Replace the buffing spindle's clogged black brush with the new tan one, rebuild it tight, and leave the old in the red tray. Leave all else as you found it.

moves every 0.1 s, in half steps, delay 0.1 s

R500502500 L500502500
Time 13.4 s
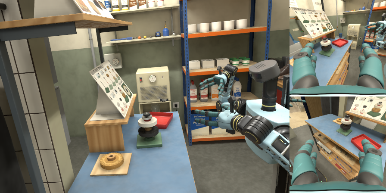C517 R593597577425535444438492578112t519434631i519566631m481566631r481434631e633649633 L560588459459507591591506540112t519566631i519434631m481434631r481566631e634634382

R500500500 L502500499
R500492500e500490500 L502492499e500492500
R502482499e500480500 L502482499e500480500
R503470501e500470500 L501470502e500468500
R503460501e500458500 L501460502e500458500
R500450500e501446502 L501448502e500446500
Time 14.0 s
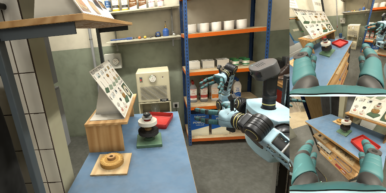C517 R593594577425535444438492578112t519434631i519566631m481566631r481434631e633647633 L560585459459507591591506540112t519566631i519434631m481434631r481566631e634632382

R500438500e503436505 L502438499e500436500
R502440499e502438503 L502440499e500438500
R502440499e501438502 L502442499e500440500
R502444499e500444500 L500444500e500442500
R500446500e499444498 L500444500e500442500
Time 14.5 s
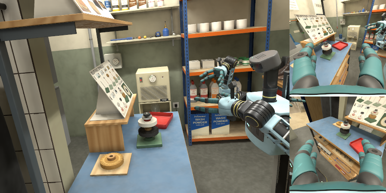C517 R593582577425535444438492578112t519434631i519566631m481566631r481434631e633635634 L560574459459507591591506540112t519566631i519434631m481434631r481566631e634620382

R501442502e500442500 L500442500e500440500
R501444502e500444500 L503444501e500444500
R503444501e500442500 L503444501e500442500
R502446499e500446500 L503446501e500446500
R502444499e500444500 L500446500e500442500
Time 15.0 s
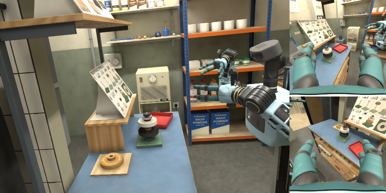C517 R593571577425535444438492578112t519434631i519566631m481566631r481434631e633623634 L560562459459507591591506540112t519566631i519434631m481434631r481566631e634608382

R500444500e500442500 L500444500e500442500
R500446500e500444500 L500446500e500444500
R500448500e500446500 L502448499e500446500
R502446499e500446500 L502446499e500446500
R502446499e500444500 L502444499e500444500
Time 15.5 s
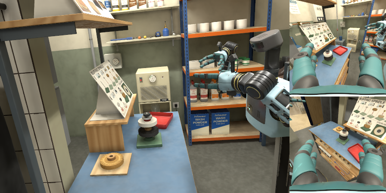C517 R593559577425535444438492578112t519434631i519566631m481566631r481434631e633612634 L560551459459507591591506540112t519566631i519434631m481434631r481566631e634597382

R502444499e500444500 L503444501e500442500
R503444501e500442500 L501444502e500440500
R501444502e500444500 L501446502e500442500
R501446502e500444500 L500444500e500444500
R500450500e499448498 L502448499e500448500
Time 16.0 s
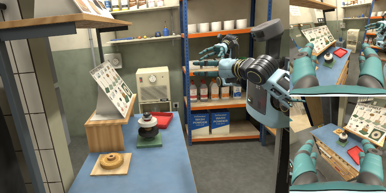C517 R593548577425535444438492578112t519434631i519566631m481566631r481434631e633600634 L560539459459507591591506540112t519566631i519434631m481434631r481566631e634585382

R502448499e499446498 L502446499e500446500
R502446499e499444498 L502446499e500444500
R502446499e499446498 L502448499e500446500
R500454500e497454495 L501454502e500454500
R500464500e498464497 L501464502
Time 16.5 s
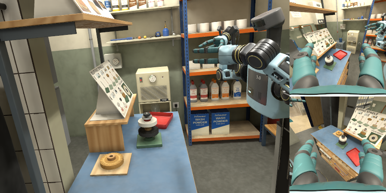C517 R593537577425535444438492578112t519434631i519566631m481566631r481434631e633589634 L560528459459507591591506540112t519566631i519434631m481434631r481566631e634574382

R501476502e499476498 L500476500
hold
R503496501
R502500499
hold
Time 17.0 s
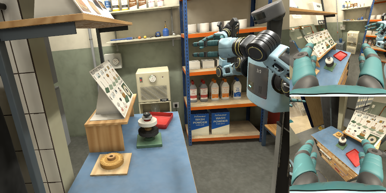C517 R593532577425535444438492578112t519434631i519566631m481566631r481434631e633584633 L560523459459507591591506540112t519566631i519434631m481434631r481566631e634569382

hold
hold
B505500499
B516500497
B529500495
B540500493
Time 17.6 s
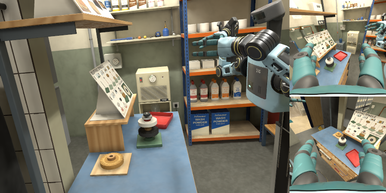C517 R592531577424535445439492579112t519434631i519566631m481566631r481434631e630584633 L559522459460507591591506540112t519566631i519434631m481434631r481566631e630569382

B547500492
B549500491
B547499491
B541499493
B530500495
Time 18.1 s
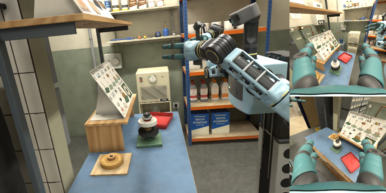C517 R567532580423535447441492581112t519434631i519566631m481566631r481434631e609584635 L530523463463507592593506537112t519566631i519434631m481434631r481566631e602569383

B517500497
hold
hold
L507500501
hold
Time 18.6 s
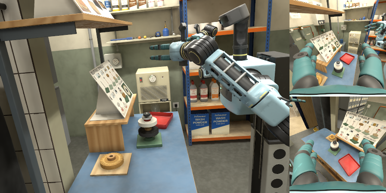C517 R560532581422535448442492581112t519434631i519566631m481566631r481434631e602584635 L522523464463507593593506536112t519566631i519434631m481434631r481566631e592569384

hold
hold
hold
R483492503494502506500t500504500i500496500m500496500r500504500 L500524496499500498500t500495500i500505500m500505500r500495500
R461480504486506512500t500512500i500488500m500488500r500512500 L494550490496500497500t500488500i500512500m500512500r500488500
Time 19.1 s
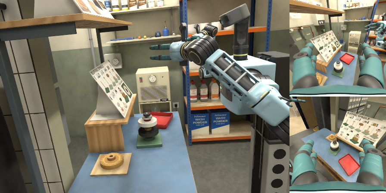C517 R560532581422535448442492581112t519434631i519566631m481566631r481434631e602584635 L522523464463507593593506536112t519566631i519434631m481434631r481566631e592569384

R440470504480508518500t500512500 L488582484495500496500t500488500i500512500m500512500r500488500
R430464507479510523500t500511500i500489500m500489500r500511500 L485604477494498494500t500489500i500511500m500511500r500489500
R423456509474512528500t500511500i500490500m500490500r500510500 L483622473492498493500t500489500i500511500m500511500r500489500
R414448514471514535500t500511500i500489500m500489500r500511500 L480632472491496491500t500489500i500511500m500511500r500489500e528578521
R410440516470514537500t500511500i500489500m500489500r500511500 L476638474490496490500t500489500i500511500m500511500r500489500e532566521
